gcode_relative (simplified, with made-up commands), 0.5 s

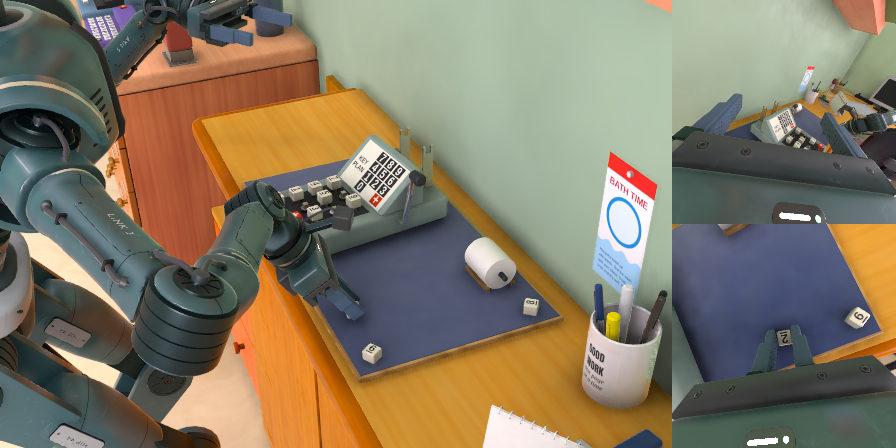R 413 -264 789, 57 -8 -82, -15 -99 0, 21. L 426 172 1039, 68 -73 -7, -73 -68 7, 110. Base. Camera 127 -1144 1524, 25 80 -55, 95 -32 -4

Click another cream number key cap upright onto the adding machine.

T1 G91 G1 X0.0 Y0.0 Z0.0 A0.0 B0.0 C0.0 S10.2
